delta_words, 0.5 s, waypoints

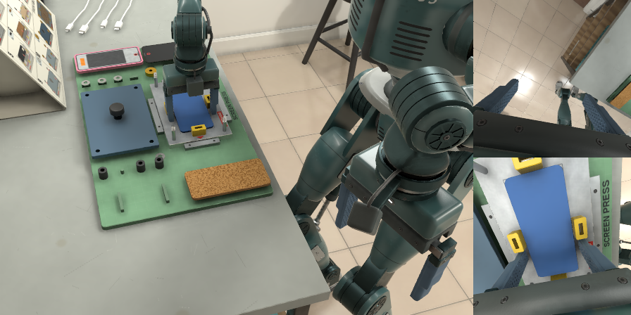R -71 808 972, 0 100 0, 96 0 30, 86. L 184 523 389, 0 100 0, -58 0 81, 110. Base. Camera 842, 2 70 72, 100 -3 0

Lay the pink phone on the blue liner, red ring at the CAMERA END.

R left 4 up 41 away 4 cw 1
